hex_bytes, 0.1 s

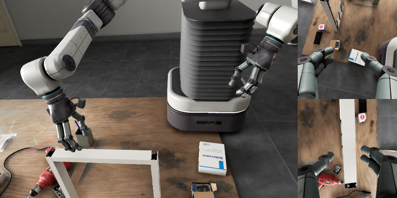R -254 431 473, 28 95 -15, -9 -13 -99, 60, tips 0 -39 146, 12 38 147, -12 38 146. L 281 344 598, -52 85 -6, -5 4 100, 60, tips 0 39 145, 12 -38 146, -12 -38 146. Camera 838, -4 53 85, 100 7 0

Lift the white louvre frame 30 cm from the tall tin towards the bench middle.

7FC80F80280080080186E800800800800800800800800800801800801800800801865800800800800800800800800800
